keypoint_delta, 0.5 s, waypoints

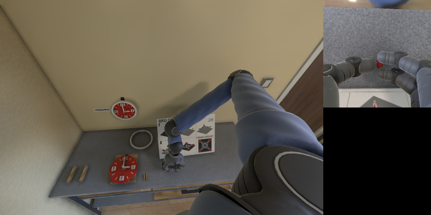R 71 809 350, 0 100 0, -100 0 -6, 0, tips 0 -13 159, 15 9 160, -15 9 159. Base. Camera 837, 0 63 77, 100 0 0

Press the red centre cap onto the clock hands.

R377445530475498533475495532t500501500i500499500m500500500 B500500500
